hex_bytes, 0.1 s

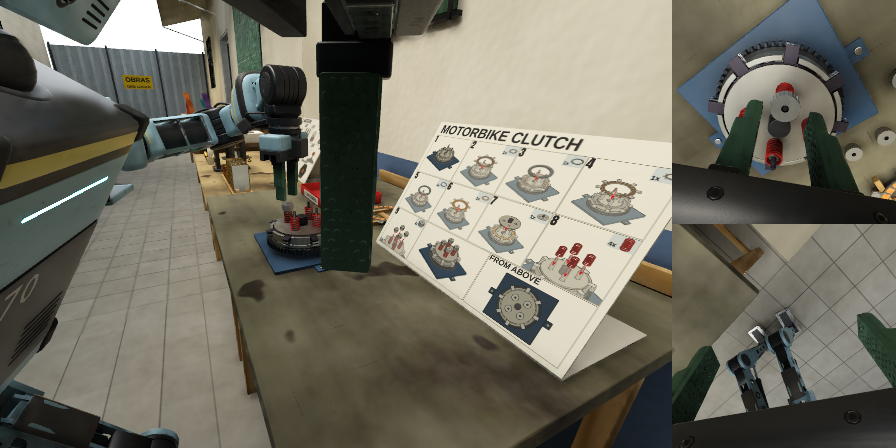R -4 54 60, 0 100 0, -14 0 -99, 110. L -102 184 653, -1 100 0, 40 0 92, 34. Base. Camera 307, 0 36 93, 100 -1 0

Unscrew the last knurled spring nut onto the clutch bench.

800800800800800800000800800800800800800B05800800800
